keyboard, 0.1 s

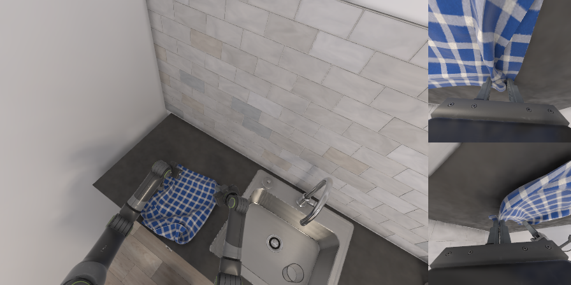R 76 1024 421, -35 70 62, -87 1 -50, 2. L -140 1080 540, 22 88 42, -90 2 43, 34. Camera 1267, 5 83 56, 100 -6 0

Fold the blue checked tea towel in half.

R> x2 L> d1 x7
